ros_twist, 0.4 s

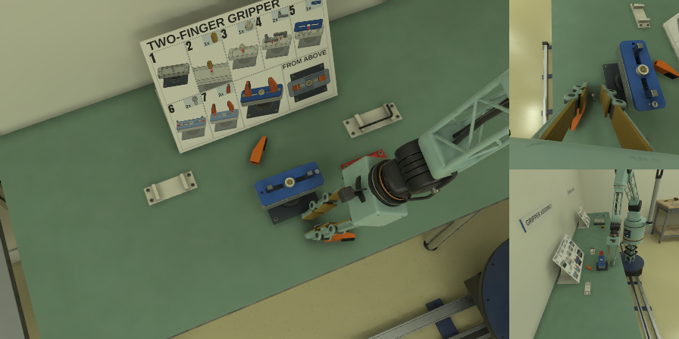R 759 370 29, 39 31 -86, 62 -78 0, 33. Base. Camera 680 740 1244, 20 -31 -93, -85 -52 -1

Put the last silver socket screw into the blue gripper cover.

twist: {linear: {x: 0.002, y: 0.000, z: -0.002}, angular: {x: 0.00, y: 0.00, z: 0.00}}
gripper: {position: 0.000}
cmd_vel: {linear: {x: 0.000, y: 0.000}, angular: {z: 0.000}}
